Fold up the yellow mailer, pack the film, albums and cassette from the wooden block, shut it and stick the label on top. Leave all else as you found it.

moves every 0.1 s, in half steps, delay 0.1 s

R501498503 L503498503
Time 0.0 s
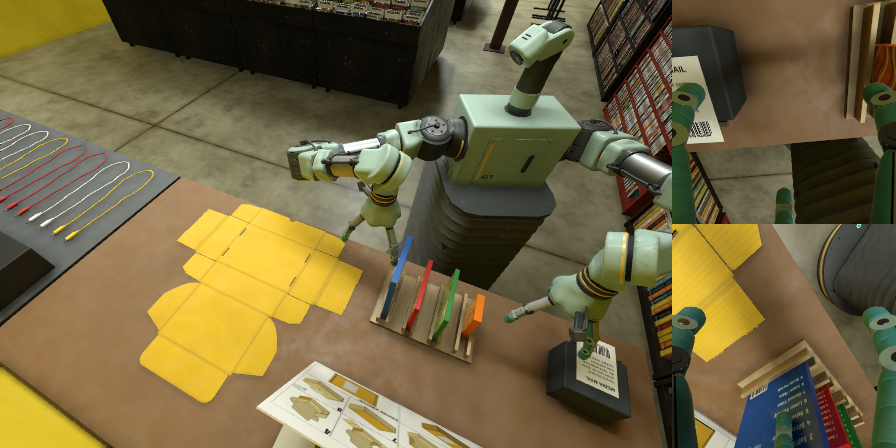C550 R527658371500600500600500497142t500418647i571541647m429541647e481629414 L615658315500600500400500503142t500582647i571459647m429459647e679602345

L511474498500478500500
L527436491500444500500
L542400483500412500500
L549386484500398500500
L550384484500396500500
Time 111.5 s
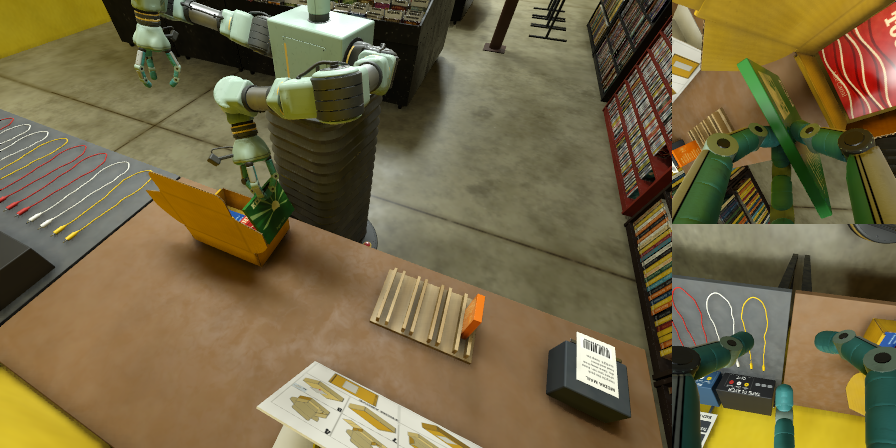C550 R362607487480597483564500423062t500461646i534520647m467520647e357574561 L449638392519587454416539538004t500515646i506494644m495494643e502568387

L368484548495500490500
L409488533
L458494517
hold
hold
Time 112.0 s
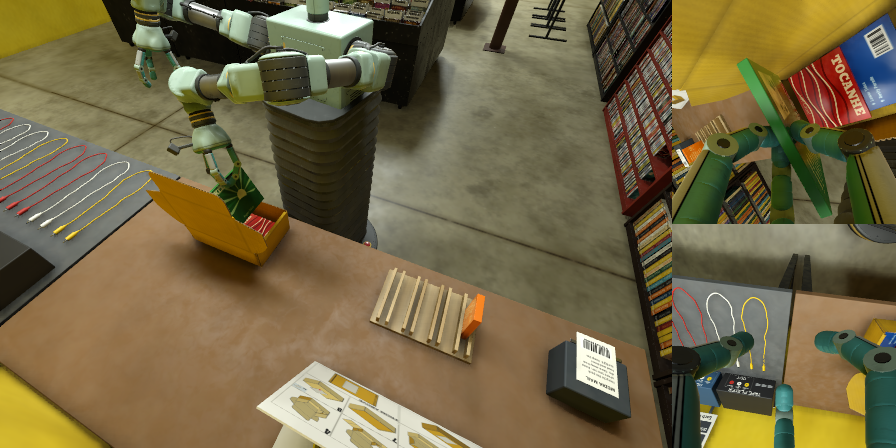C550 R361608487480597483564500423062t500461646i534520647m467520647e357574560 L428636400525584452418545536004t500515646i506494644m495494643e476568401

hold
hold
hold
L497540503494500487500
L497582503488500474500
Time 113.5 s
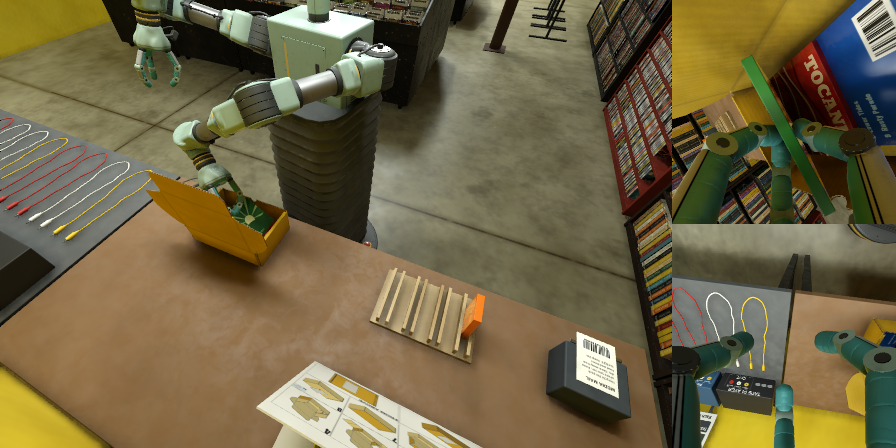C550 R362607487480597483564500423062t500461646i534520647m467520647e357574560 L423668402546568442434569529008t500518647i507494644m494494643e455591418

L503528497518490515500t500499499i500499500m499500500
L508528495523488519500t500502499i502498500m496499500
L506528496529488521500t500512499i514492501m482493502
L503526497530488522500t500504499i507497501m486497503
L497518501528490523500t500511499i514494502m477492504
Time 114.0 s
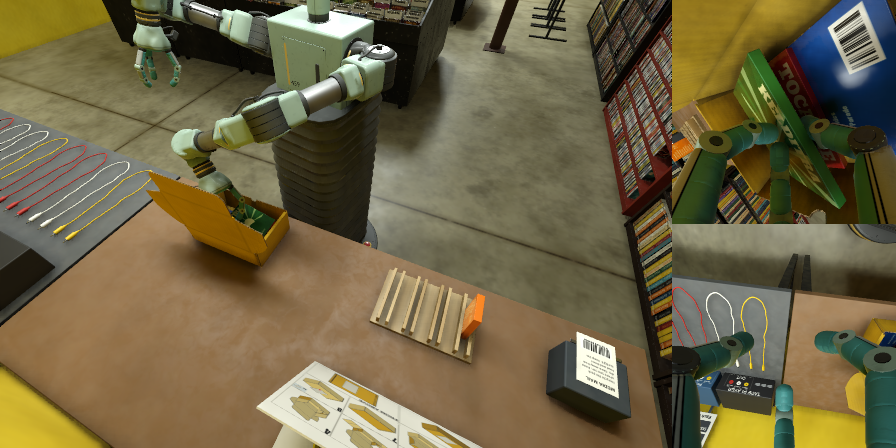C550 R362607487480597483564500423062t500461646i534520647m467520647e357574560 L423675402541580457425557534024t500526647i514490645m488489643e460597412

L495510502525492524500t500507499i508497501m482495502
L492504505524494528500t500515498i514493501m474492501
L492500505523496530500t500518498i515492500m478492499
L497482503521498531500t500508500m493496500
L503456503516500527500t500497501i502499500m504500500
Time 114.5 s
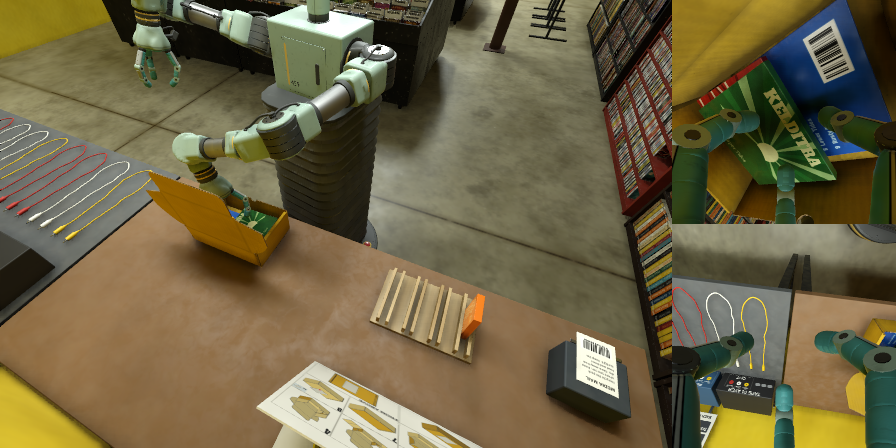C550 R362607487480597483564500423062t500461646i534520647m467520647e357574560 L420678403526593476414534538070t500546645i531482646m458478646e469601403

L510416512508500518500t500489502m512504501e543464464
L522394521t500498501m504501501
L559410502501500504500t500489498i485509496m515508497
L592448476499500504500t500499500i502499500m501500500
L584482467t500499500
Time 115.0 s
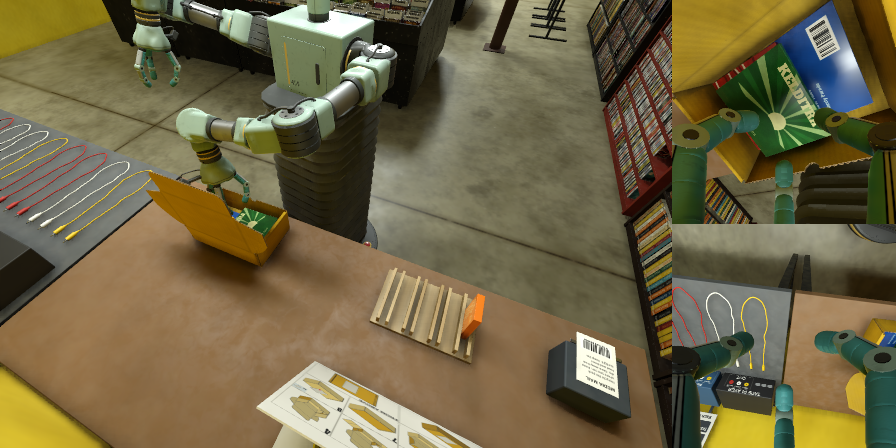C550 R362607487480597483564500423062t500461646i534520647m467520647e357574560 L425661405515597481411522540051t500536646i526485645m470483646e480593394

Lt500504501
hold
L502498501500500500500
hold
hold
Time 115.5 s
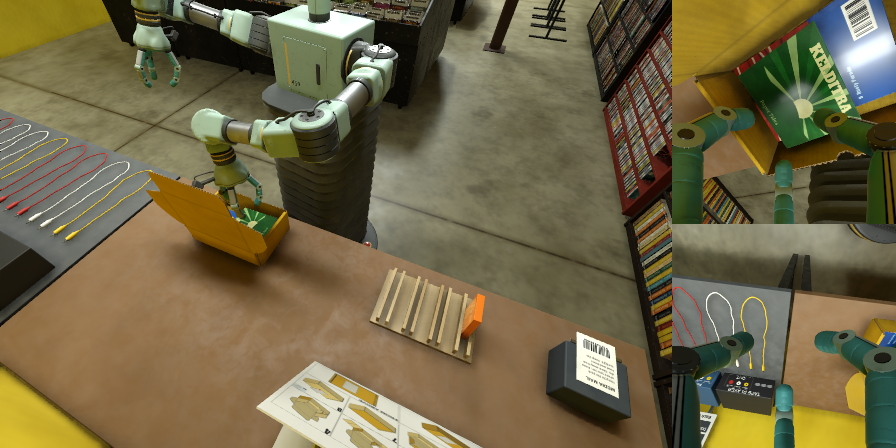C550 R362607487480597483564500423062t500461646i534520647m467520647e357574560 L433660401514597480411521540060t500538646i533481646m467481647e490591388

L551494478499500502500
L597490456498500506500
L633488438497500508500
L640486438497500508500e651496459
L640488438498500506500
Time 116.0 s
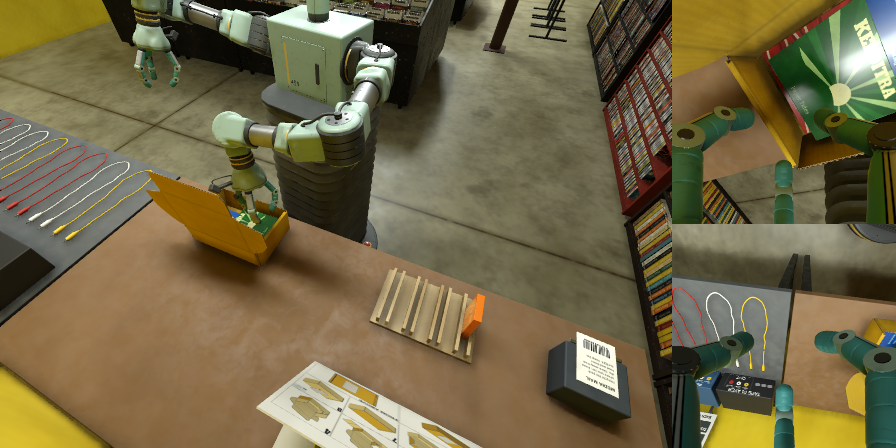C550 R362607487480597483564500423062t500461646i534520647m467520647e357574560 L449659393511597479410519540060t500538646i533481646m467481647e504590383

L637488439498500506500
L636488441498500506500
L636486441497500508500
L637488439495500507500
L638488437495500507500
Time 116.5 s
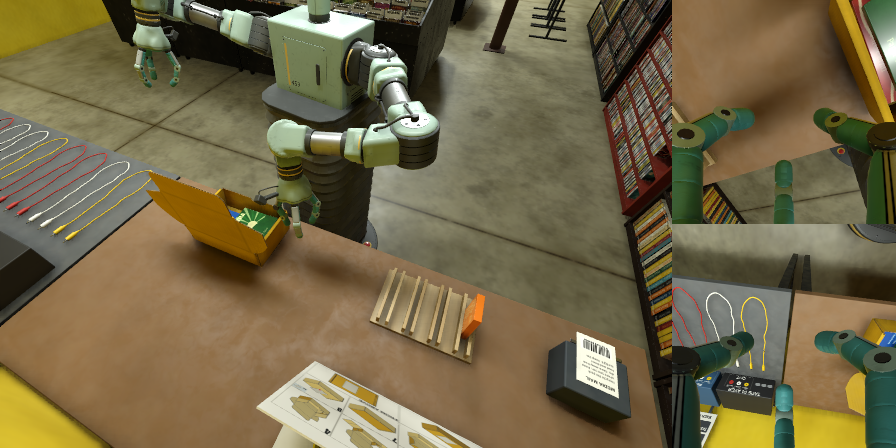C550 R362607487480597483564500423062t500461646i534520647m467520647e357575561 L478657380505597477409514540060t500538646i533481646m467481647e540588379

L638488437496502505500
L637488439498502506500
L637488439498500506500
L637488439497500508500
L637488439495500507500
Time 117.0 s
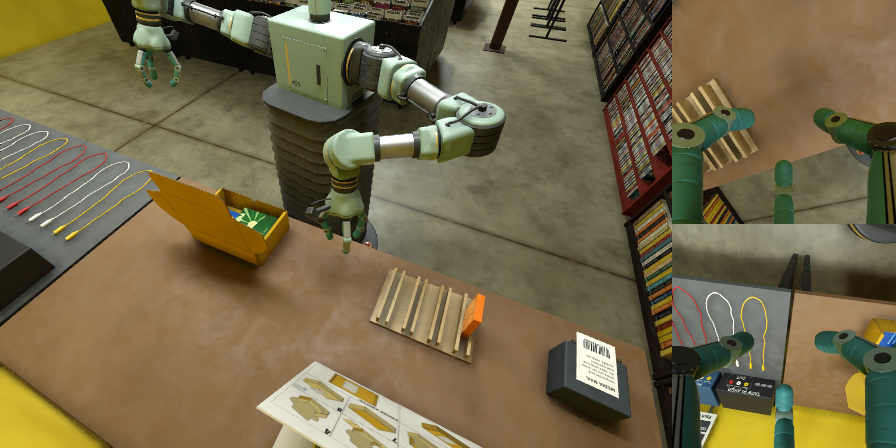C550 R362607487480597483564500423062t500461646i534520647m467520647e357575561 L508654366500597475409511540060t500538646i533481646m467481647e574589390

L636488441495500507500
L635486438495500507500
L635486438497500508500
L635486438495500507500
L636488441496500505500
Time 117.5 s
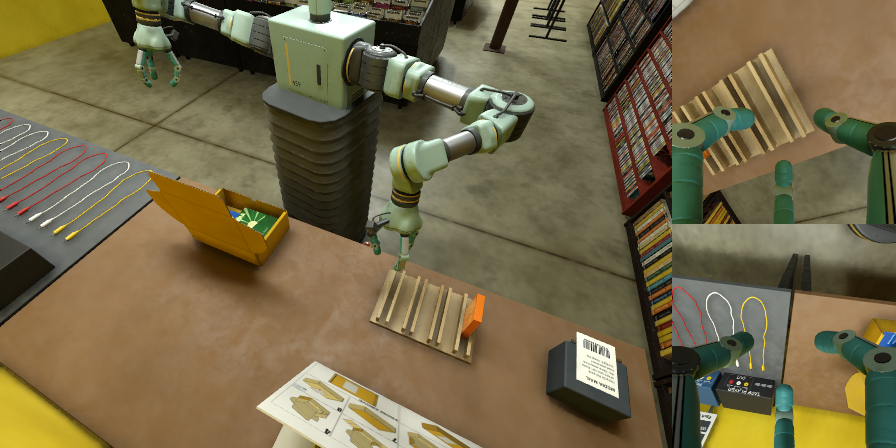C550 R362607487480597483564500423062t500461646i534520647m467520647e357575560 L538652352494596473409506540060t500538646i533481646m467481647e597592407

L634488440496500505500
L634488440498502506500
L635488438495502507500
L635486438495500507500
L637486439495500507500
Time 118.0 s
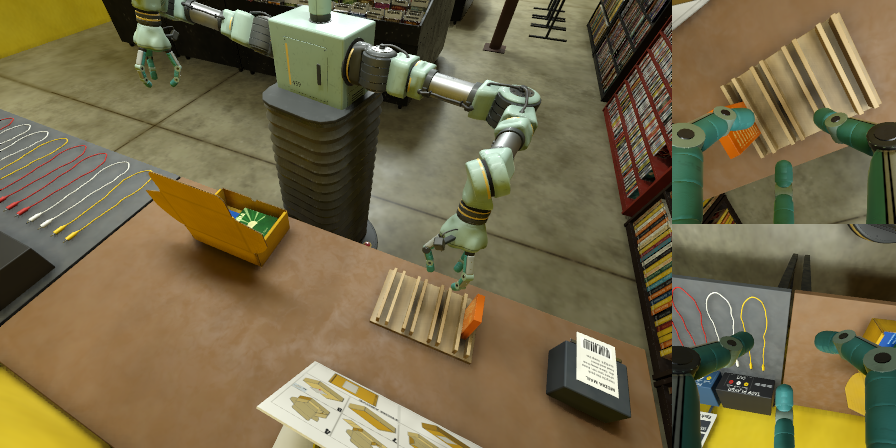C550 R362607487480597483564500423062t500461646i534520647m467520647e357575560 L568650338489595471409502541060t500538646i533481646m467481647e606593418

L627486444496500505500
L588490462497500503500
L543494482
hold
hold
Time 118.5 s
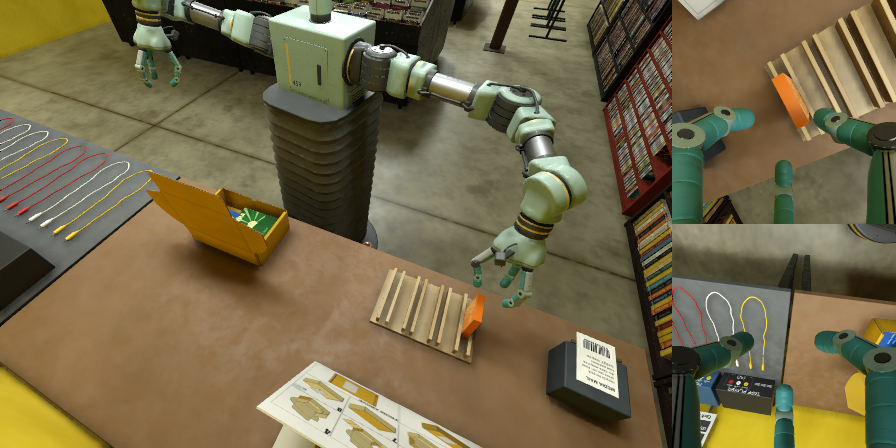C550 R363607487480597483564500423062t500461646i534520647m467520647e357575560 L588649328486594469409499541060t500538646i533481646m467481647e605593417

hold
L501496504
L499502502t500496500i497502500m503502500
L491534490t500496499i495503499m505503499
L482568479t500486496i483510494m518510494
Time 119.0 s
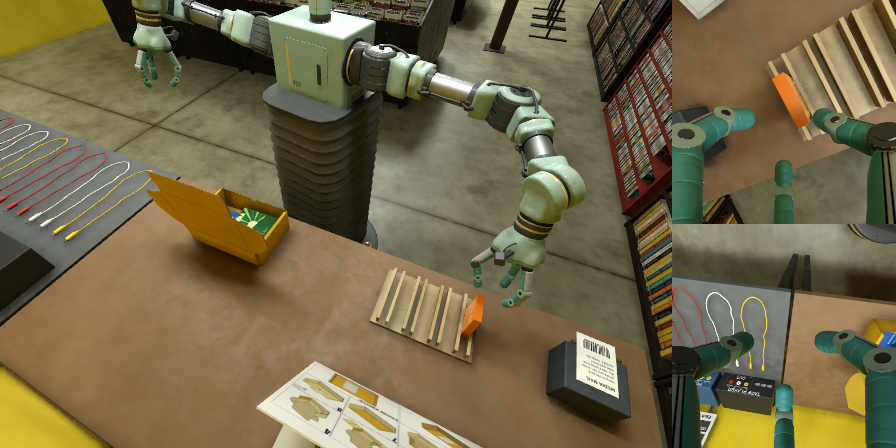C550 R362607487480597483564500423062t500461646i534520647m467520647e357575560 L588649329486594469409500541058t500537646i532481646m468481647e605593417

L480586474t500497499i496502499m504502499
L484578475t500489498i487508496m513508496
L488550485t500506502i508496503m492496503
L492522497t500501502i501499503m498500503
L496502505t500495502i496502503m503502503
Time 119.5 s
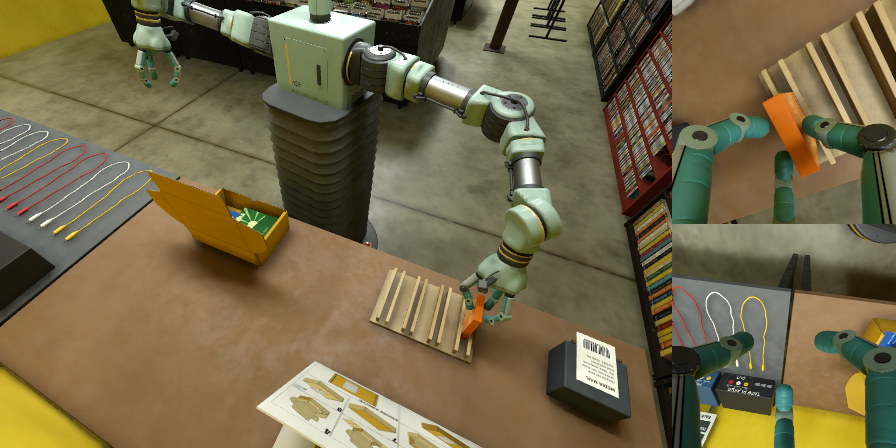C550 R362607486480597484564500423062t500461646i534520647m467520647e357575560 L584665323486594469409500541038t500529645i523487644m478487644e600594410

Lm508505501
Lt500489500i490506500m511506500
Lt500488500i491505500m510505500
Lt500493500i496503500m505503500
L499492502t500502500i495503500m499500500
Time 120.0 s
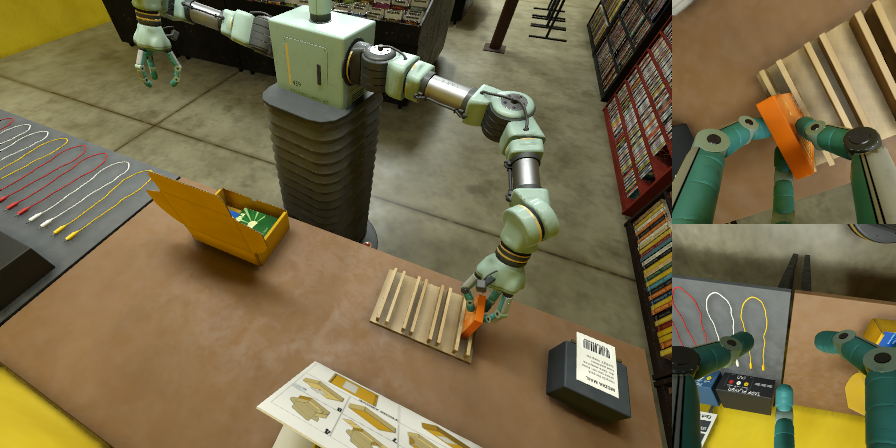C550 R362607487480597483564500423062t500461646i534520647m467520647e357575560 L584665324486594469409500541021t500519647i515490647m485490648e600594410

L499468502t500489494i486510491m514510491
L494440504t500478487i475517481m526517480
L460426522499500497500t500468481i470520473m533521472
L421432542498500495500t500467480i477519478m525519478
L385446558495500490500t500467479i478519479m525519476
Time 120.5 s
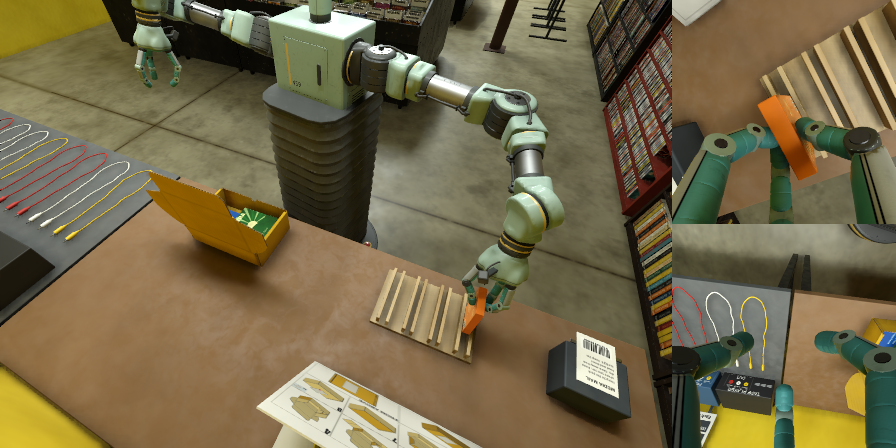C550 R363607487480597484564500423062t500461646i534520647m467520647e357575560 L581656325487594469409501541009t500519646i506493643m495493643e601593412

L370456566495500490500t500470481i475519476
L362464569495500490500
L362466569495500490500
L364468570495500490500
L364466570495500490500
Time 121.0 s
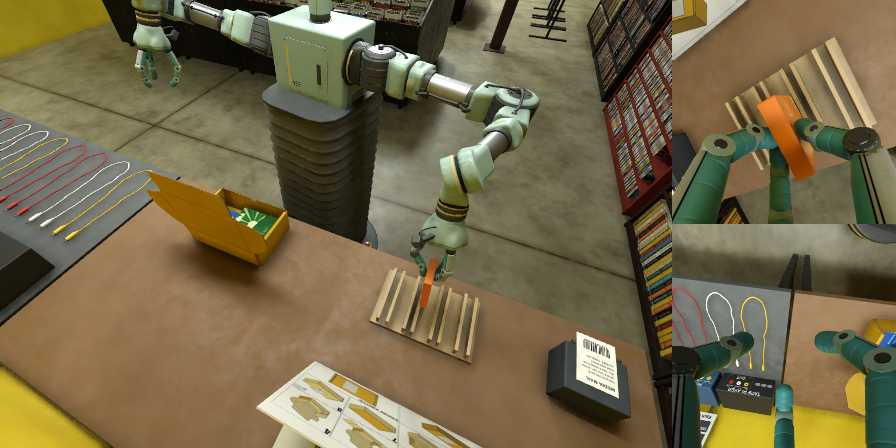C550 R362607487480597483564500423062t500461646i534520647m467520647e357575560 L552648339495593465409510540009t500519646i505492643m495492643e602592413

Re499502497 L364466570497500490500e442488438
L362466569497500490500
L365466568495500490500
L364468570495500490500
L364472570495500490500
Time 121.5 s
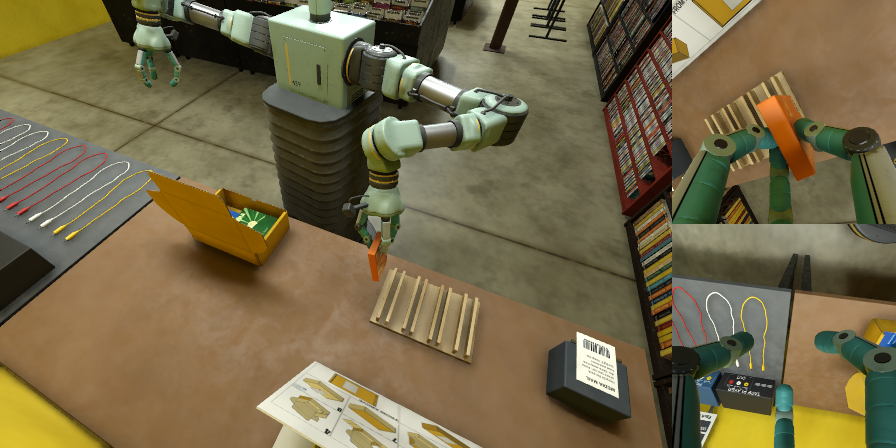C550 R362607487480597483564500423062t500461646i534520647m467520647e356575560 L522641354502592462410519540009t500519646i505492643m495492643e590590400

L362478569497500490500
L362486569497500490500
L361492571495500490500
L361496571495502490500e322464452
L361500571495502490500e315454469
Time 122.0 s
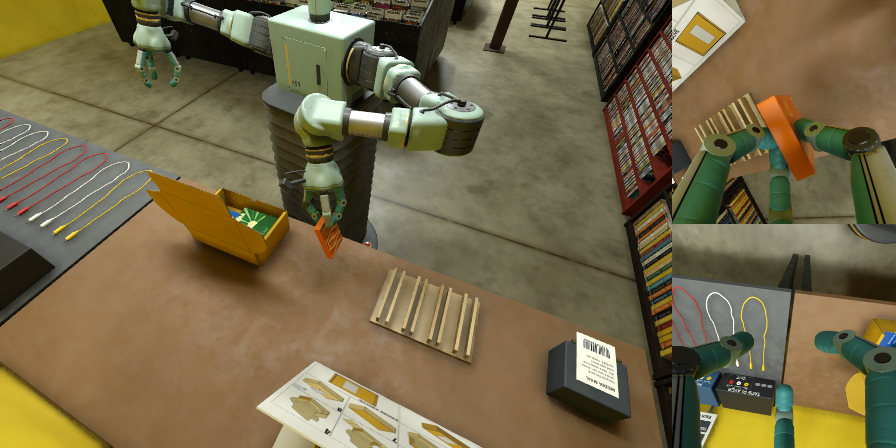C550 R362607487480597483564500423062t500461646i534520647m467520647e357575560 L492637368510590458412527539009t500519646i505492643m495492643e559584384

L364500570497500490500e312448489
L364502570495500490500
L364500570495500490500
L363502572495502490500e316474538
L364500570497500490500
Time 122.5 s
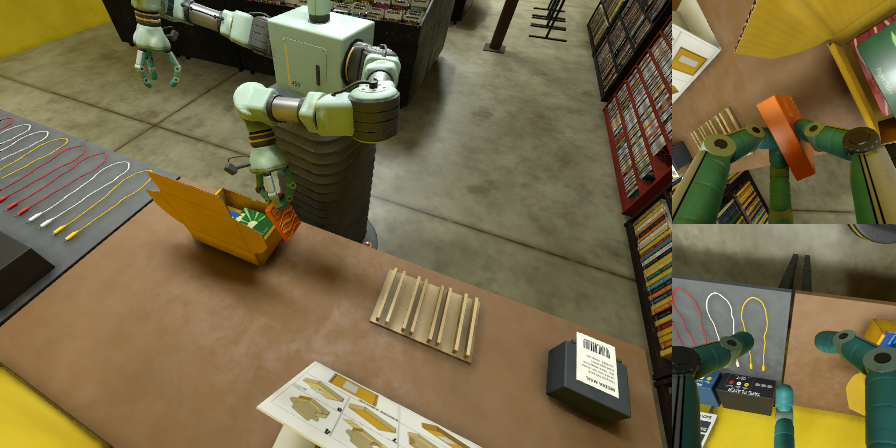C550 R362607487480597483564500423062t500461646i534520647m467520647e357575560 L461638383517588455415536538009t500519646i505492643m495492643e518575381

L364502570496500492500
L364502570496500492500
L372502566495502492500
L413500547
L458498523
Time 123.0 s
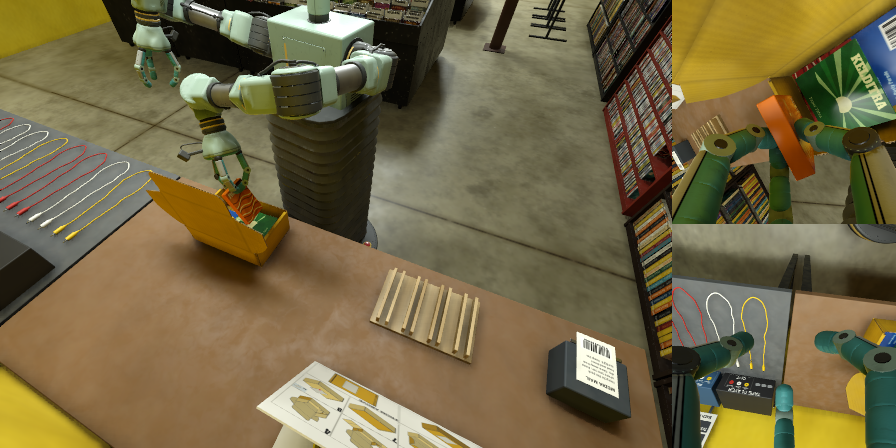C550 R362607487480597483564500423062t500461646i534520647m467520647e357575560 L431639398524585452418544537009t500519646i505492643m495492643e482571396

hold
hold
hold
hold
hold
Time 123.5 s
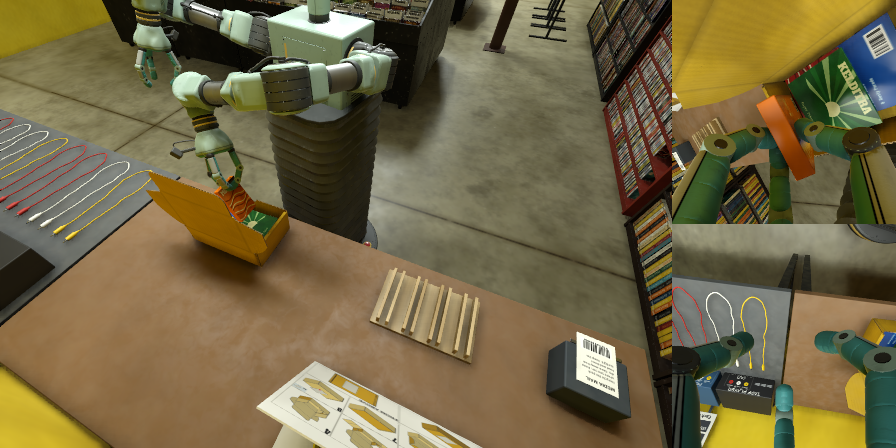C550 R362607487480597483564500423062t500461646i534520647m467520647e356575560 L428639400524584452418544537009t500518646i505492643m495492643e476572400

L497536503495500485500
L494574504489500472500e434556542
L494604506485500465500
L492600504484500469500
L500582500489500479500
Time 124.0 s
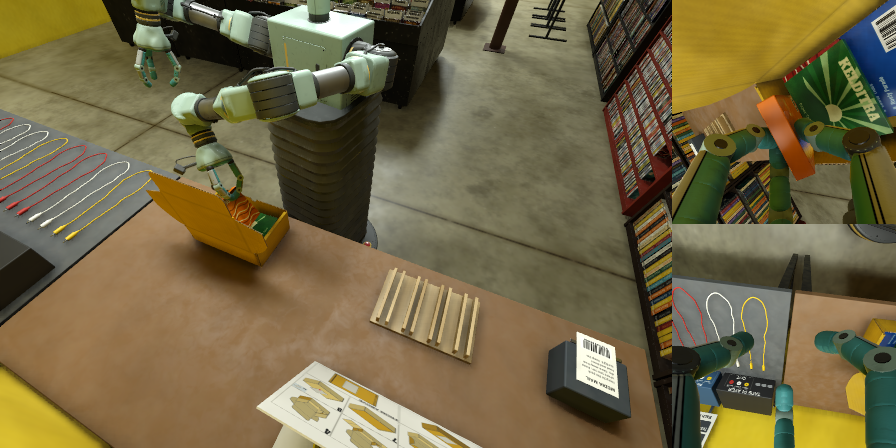C550 R362607487480597483564500423062t500461646i534520647m467520647e357575560 L427652400536577447426558534009t500518646i505492643m495492643e468579405

L504560499
L499540504496500494500
L488530510495500492500t500477487i480515483m520515483
L478528513495500490500t500492496i493506495m507506495
L476528513t500501500i501500500m499500500
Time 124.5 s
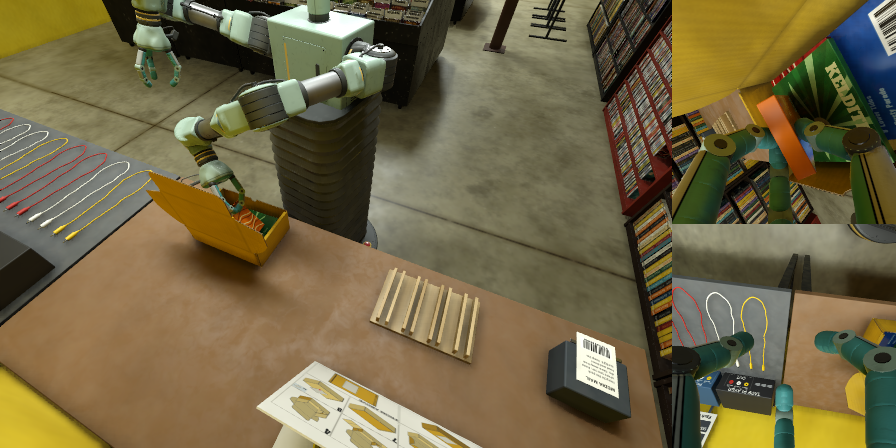C550 R362607487480597483564500423062t500461646i534520647m467520647e356574560 L425664401544569443432567530010t500519646i505492643m495492643e459589413

L485526507504498499500t500502500i502499500m498499500
L497524501510496508500t500499499i500499500m499500500
L508522495518492515500t500500499i500499500m499500500
L513524492523488519500t500502499i502498500m496499500
L511522493529486521500t500512499i515493501m481493502
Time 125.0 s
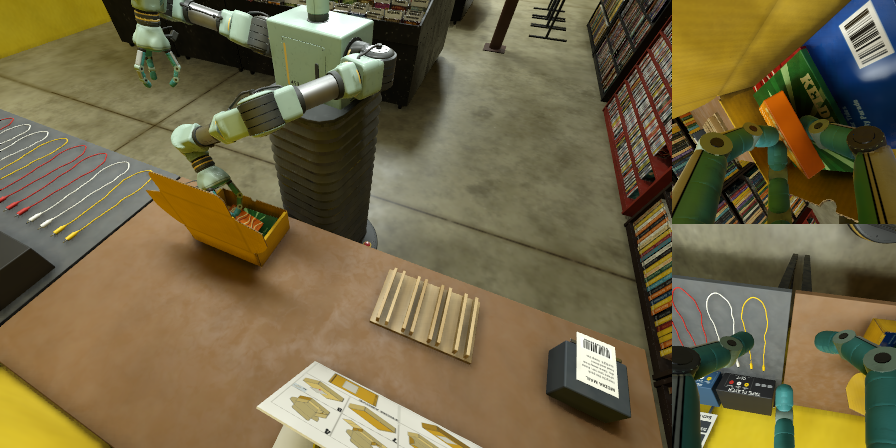C550 R362607487480597483564500423062t500461646i534520647m467520647e356574560 L423670402544574449430564532016t500524647i508490644m494489643e457595415

L505520498530488522500t500505499i510498502m484495503
L498512499528490523500t500511499i517494502m474491504
L493508502525492524500i510497502m479495503
L492504505525494526500t500515499i515493501m471494501
L492500504523496530500t500516500i516492501m478494500e549526458
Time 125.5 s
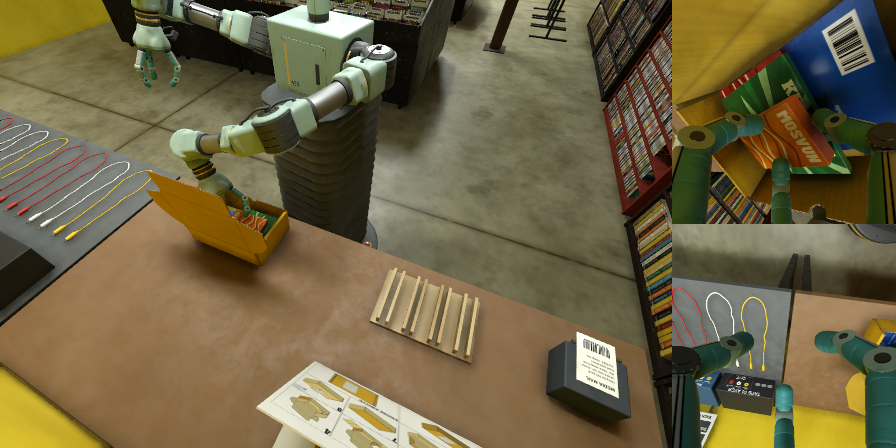C550 R362607487480597483564500423062t500461646i534520647m467520647e357575560 L422674402534589469418544537054t500538646i525484646m469480646e466599405

L497482501521498531500t500508500m492497500
L504466499517502530500m502499500
L516468502520514526500t500505501i511494500m499497501
L526486505528528523500t500515501i516491500m490493501
L534502506532538522500t500516500i516491499m487492500
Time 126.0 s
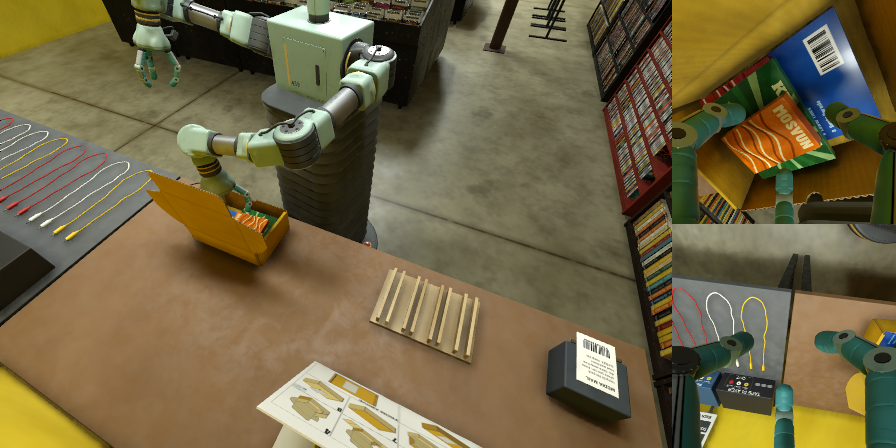C550 R362607487480597483564500423062t500461646i534520647m467520647e357575560 L422671402513598483413519545085t500551647i542475647m456475647e479601395

L534508506533540520500i511494500
L525504503522530515500
Lt500501500i502499500
L504498501
L503498503502500501500
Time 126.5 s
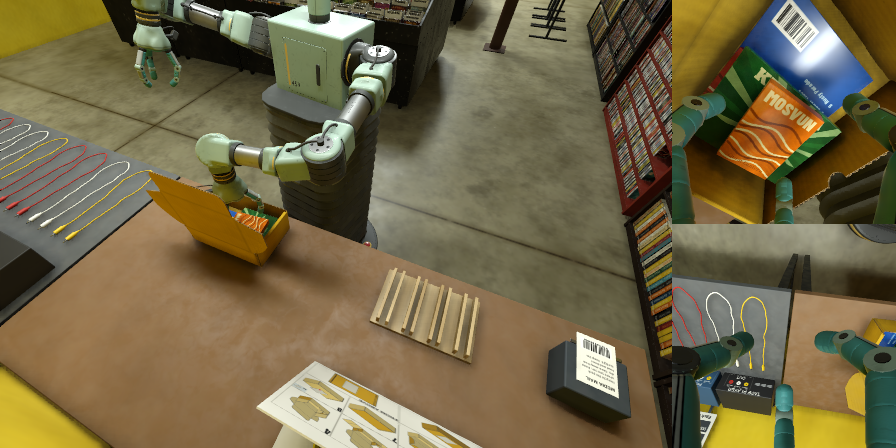C550 R362607487480597483564500423062t500461646i534520647m467520647e357575560 L426672404500600499424500565114t500565646i556468647m444468646e494606387

hold
hold
hold
hold
L504498499
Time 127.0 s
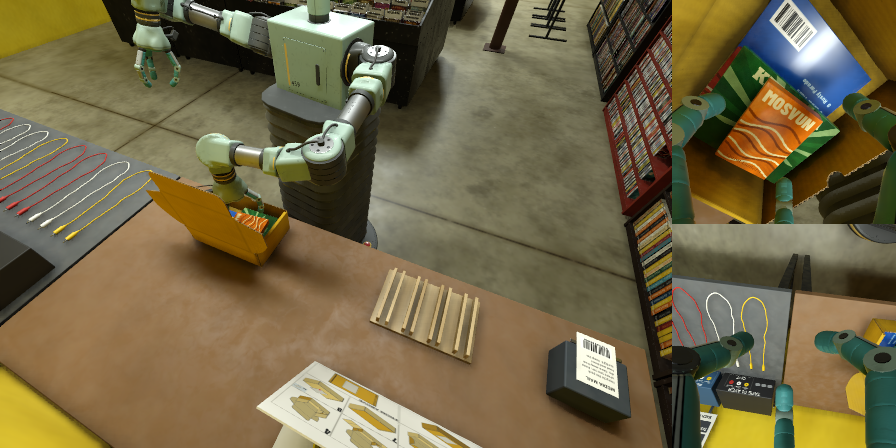C550 R362607487480597483564500423062t500461646i534520647m467520647e357575560 L426672404500600500424500565114t500565646i556468647m444468646e495606387

L505500498
hold
hold
hold
L504514506
L505530510e497530508
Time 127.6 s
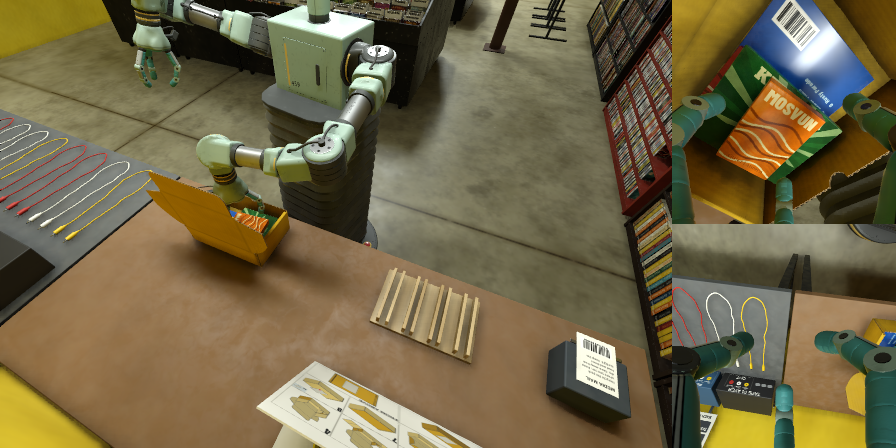C550 R362607487480597483564500423062t500461646i534520647m467520647e357575560 L426672403500600500424500565114t500565646i556468647m444468646e495606387

L505542510
L502538505
L504524501
L502512501
L498506499
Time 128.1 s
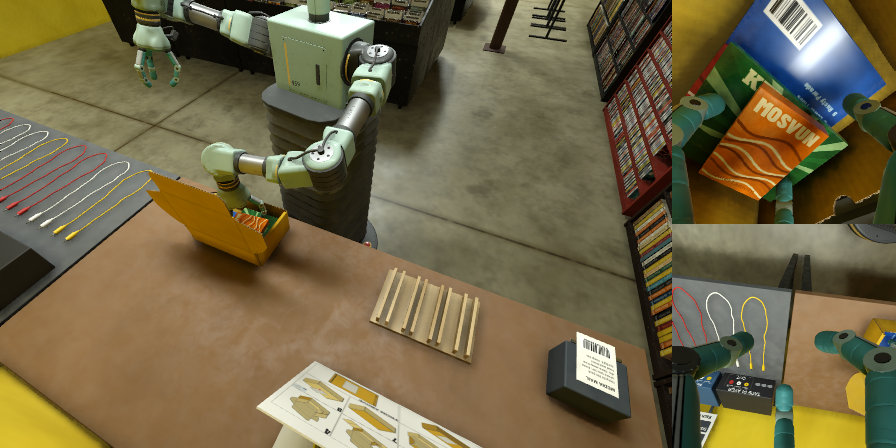C550 R362607487480597483564500423062t500461646i534520647m467520647e357575560 L427679405500600500424500564114t500565646i556467646m444468646e495612388

L493504495
L489504494
L488504491i501502500
L491504495m502502501
L497498497m503502501
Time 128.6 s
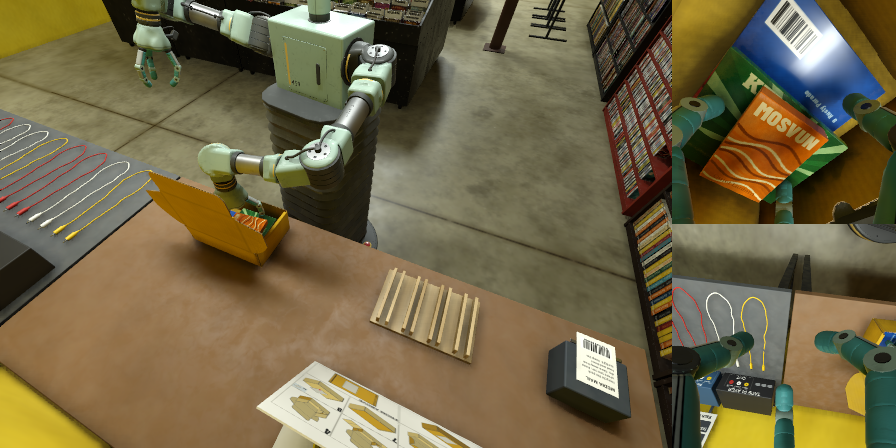C550 R362607487480597483564500423062t500461646i534520647m467520647e357575560 L424680404500600499423501564115t500565646i555466646m442466646e493612389

L501472503502502501500i501502501
L505446504i501502501m504502501
L505444504
Li499500500m500499500
L503488503i499499500m499499500
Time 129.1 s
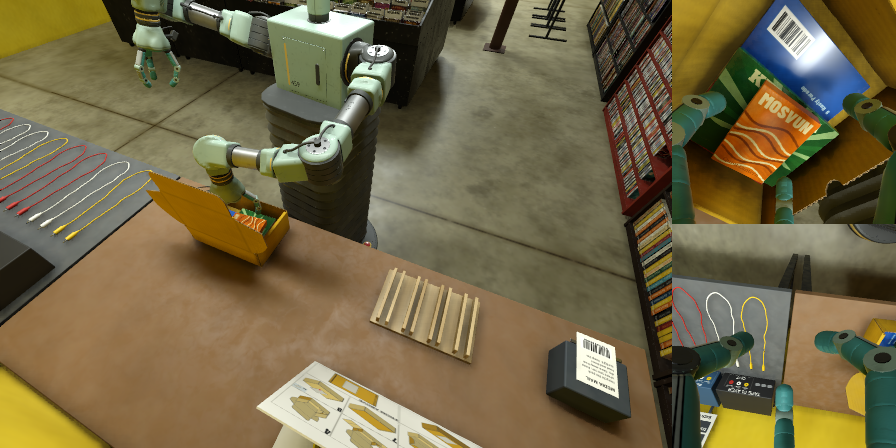C550 R362607487480597483564500423062t500461646i534520647m467520647e357575560 L424673404500600500424500565113t500565646i557469647m445468647e493607388

hold
hold
hold
hold
R511502474503468510500t500504500i495497500m504497500 L514454509t500491500i493504500m506504500
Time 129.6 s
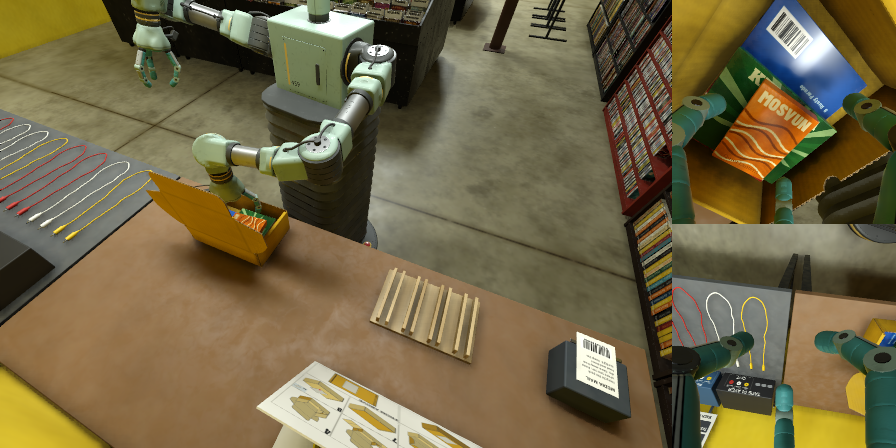C550 R362607487480597483564500423062t500461646i534520647m467520647e357575560 L424672404500600500424500565113t500565646i556468647m444468647e493606388

R519506447506436519500 L527410514499498504500t500488500i490506500m509506500
R527510427508412526500t500504500m504497500 L550384497497494509500t500489500m509506500e551438472
R529510421507406528500i496498499m503498499 L570392470495490515500t500493500i490506500m510506500e588450464
R529512421507406528500t500510498i487493496m513493496 L586404450494488517500t500496500i490506500m510505500e607460464
R526510422507406528500t500502500i496498499m504498499 L591408444493486519500t500497500i490506500m510505500
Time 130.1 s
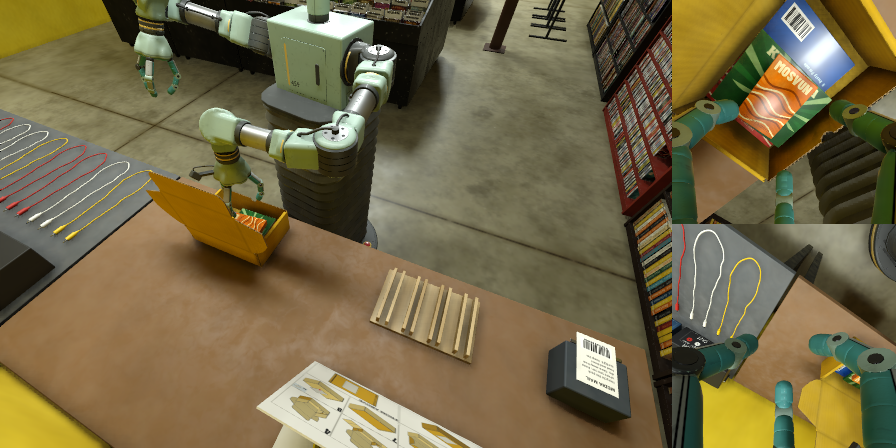C550 R365610474476594476592515465051t500466646i528517646m471516646e355572552 L432654402494600498422497562088t500552647i544475647m455474647e501598384

R525510424507406528500t500508498i490494497m510494497 L588410440491486518500t500495500i490506500m510506500
R523512425507406528500t500497501i506503502m494503502e497490450 L583410436491486520500t500491500i489506500m510506500
R523512425507406528500t500497501 L569410427491486520500t500488500i495503500m510506500
R522512423507406528500 L558410417492486521500t500488500i495503500m505503500
R524510423507406528500 L537412405492486521500t500495500i498501499m502501499
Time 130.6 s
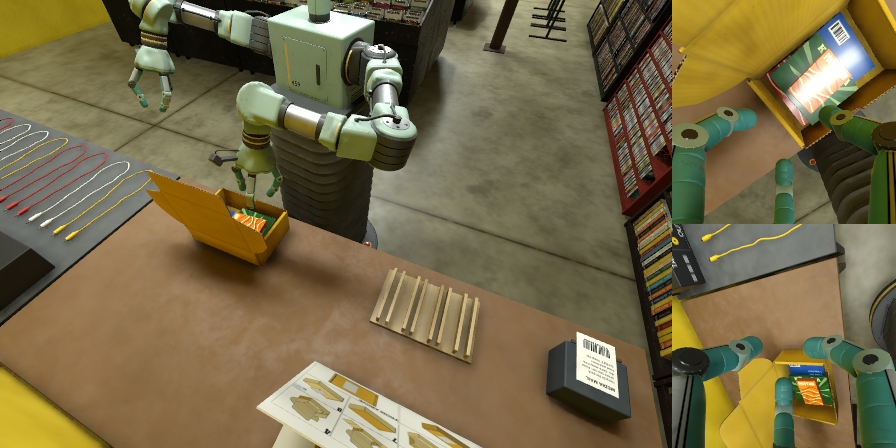C550 R370613457477591465587535534045t500469646i526515646m474515646e354570541 L449634388479597490417488554059t500541647i531482647m469482647e527589379

R524512422507406528500 L521420401493488519500t500493498i486508496m512507496
R522510423507406528500 L509446429495492513500t500497500i498501500m501501500
R522512423508406526500 L502472465t500493499i493504498m508504498
R521510425507406528500 Lt500485496i486508494m515508494
R521512425507406528500e509490435 Lt500499501i504498501m497498501
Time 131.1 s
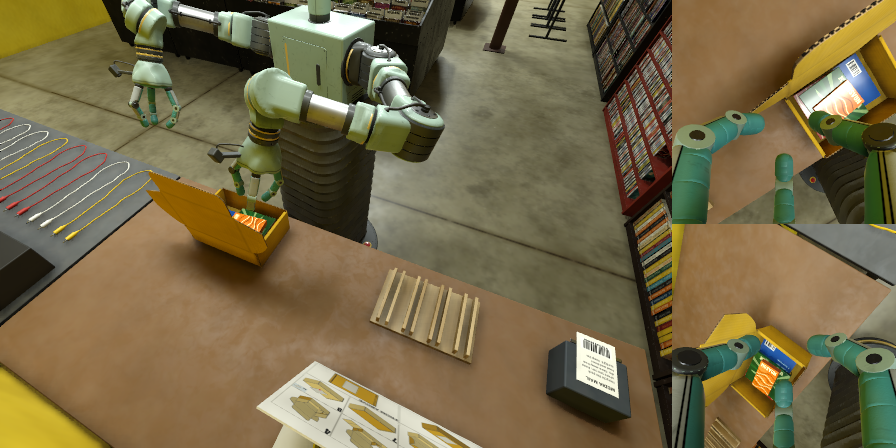C550 R375616439487590457534544583049t500467646i528516647m472516646e354569529 L453622372470594485415481549042t500532646i524486645m476486645e539584379

R522510423507406528500e510492431
R522510423507406528500e514492426 L503498503
R524510422507406528500
R522510421507406528500
R522510421507406528500
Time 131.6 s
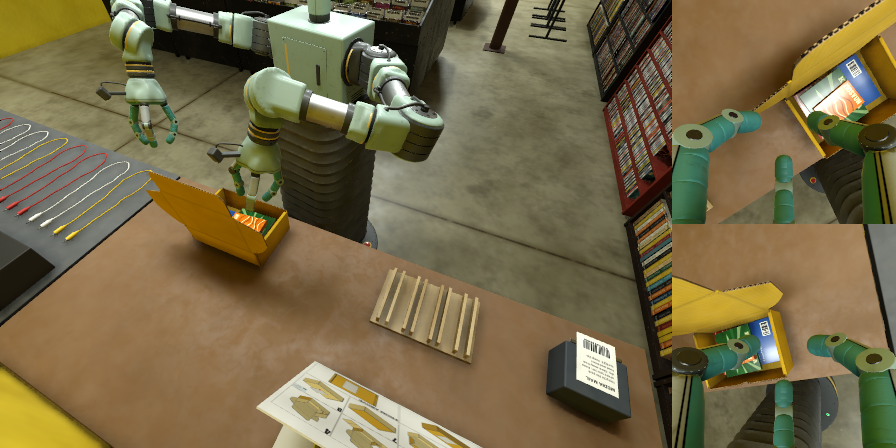C550 R380619421499591458462538584049t500467646i528516647m472516646e356567514 L453622372470594485415481549048t500532647i528484647m473484647e538584379

R522510421507406528500
R522510423507406528500 Lm499500500
R522510427506410525500
R516506450504438518500
R508502477501468509500
